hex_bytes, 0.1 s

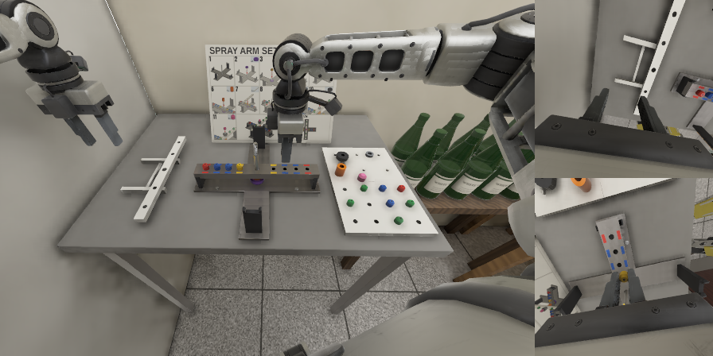R 45 314 378, 0 100 -1, -1 -1 -100, 15. L -374 270 378, 0 100 0, 100 0 -1, 52. Base. Head -20 46. Camera 418, 0 72 69, 100 0 0

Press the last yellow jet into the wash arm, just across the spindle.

7C77F4867800800800FF8800800800800800800876800800800800800
